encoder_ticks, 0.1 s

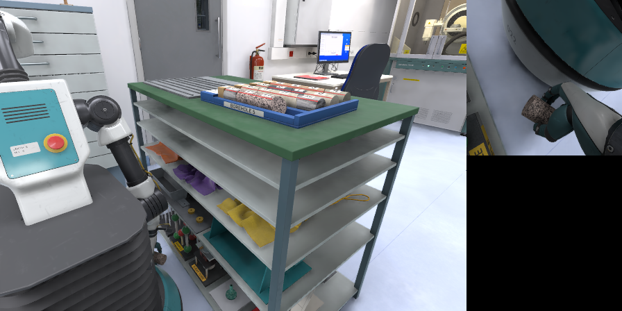R joints 3 11 80 27 -61 -127, 206 -306 113, 17 -34 -93, -42 82 -38, 42, tips 15 18 124, 24 75 125, 6 75 125, -10 43 55, -22 42 51. Torso joints 16. Base. Camera -706 19 1060, 68 -61 -41, -67 -75 1
2077,2173,2956,2352,1349,599,42,15,18,124,24,75,125,6,75,125,-10,43,55,-22,42,51,16,0,0,2048

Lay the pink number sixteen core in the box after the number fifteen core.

2074,2174,2965,2352,1345,602,27,19,53,113,22,55,120,5,57,119,-10,43,56,-21,41,51,17,0,0,2048
